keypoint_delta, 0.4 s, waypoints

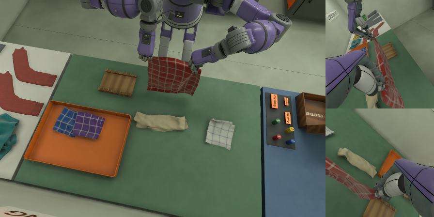R -47 668 524, -5 97 23, -18 21 -96, 0, tips 14 43 126, 23 53 126, 3 50 127, -12 47 122. L 167 684 485, 0 100 5, 100 0 -5, 0, tips 15 -42 123, 21 -55 125, 4 -54 124, -13 -49 122. Base. Camera 971, 2 93 38, 100 -2 0

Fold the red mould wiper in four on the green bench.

R508494546505488532503496524t501517494i497486495m501493496 L509491549502498522502498522t501493498i499507497m500501499r500500500 B500500500
